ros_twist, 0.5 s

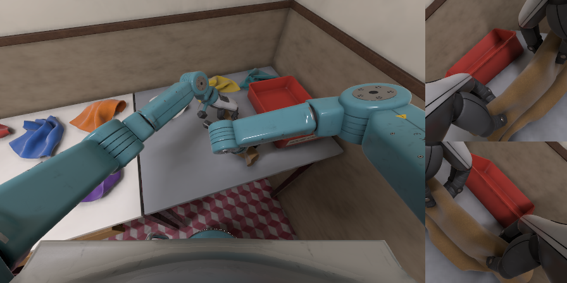R 434 -113 44, 6 -1 -100, 47 -88 4, 1, tips 15 42 122, 21 58 124, 5 58 123. L 563 -58 43, -4 -5 -100, -28 96 -4, 0, tips 17 -41 122, 21 -56 124, 4 -57 124. Base. Head 0 57. Camera 144 0 554, 54 0 -84, 0 -100 0

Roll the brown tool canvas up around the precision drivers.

right_twist: {linear: {x: 0.015, y: -0.049, z: -0.032}, angular: {x: 0.00, y: 0.00, z: 0.00}}
right_gripper: {position: 0.001}
right_thumb: {thumb_x: 0.000, thumb_y: 0.000, thumb_z: 0.000}
right_index: {index_x: 0.000, index_y: 0.000, index_z: 0.000}
right_middle: {middle_x: 0.000, middle_y: 0.000, middle_z: 0.000}
left_twist: {linear: {x: 0.015, y: -0.049, z: -0.032}, angular: {x: 0.00, y: 0.00, z: 0.00}}
left_gripper: {position: 0.000}
left_thumb: {thumb_x: 0.000, thumb_y: 0.000, thumb_z: 0.000}
left_index: {index_x: 0.000, index_y: 0.000, index_z: 0.000}
left_middle: {middle_x: 0.000, middle_y: 0.000, middle_z: 0.000}
cmd_vel: {linear: {x: 0.000, y: 0.000}, angular: {z: 0.000}}
head: {pan: 0.00, tilt: 0.00}
